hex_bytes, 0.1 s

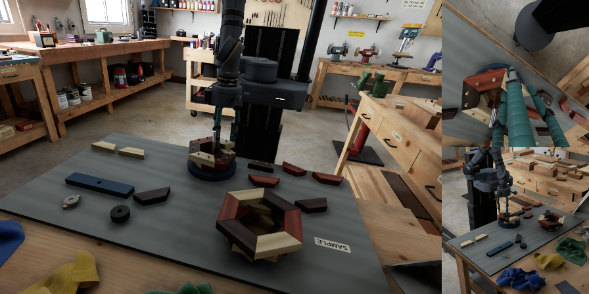R 33 369 751, 0 100 -1, 42 1 91, 62. Base. Camera 459, 4 47 88, 100 -8 0

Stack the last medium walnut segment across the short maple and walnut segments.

8008027ED800800800847800800800
